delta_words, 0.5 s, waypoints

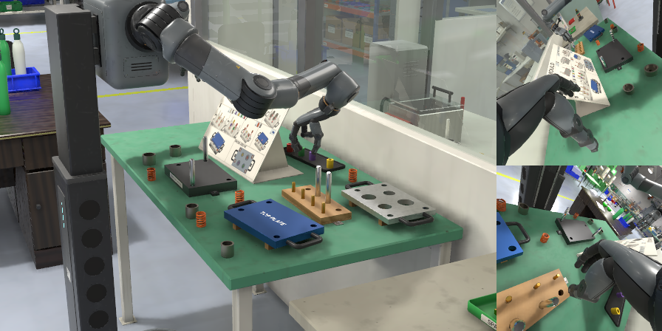R 167 669 2061, -2 100 2, -85 -2 53, 36, tips 17 21 123, 26 73 124, 6 73 124, -13 40 66. L -211 575 2653, 0 100 -1, -64 1 77, 96, tips 17 13 122, 29 -106 123, 6 -107 125, -18 -107 121. Base. Camera 828, 0 33 94, 100 1 0

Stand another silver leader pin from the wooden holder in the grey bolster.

R right 37 down 11 near 30 tipnear 1 close 1t500500500i500500500r500500500 L right 0 B500500500
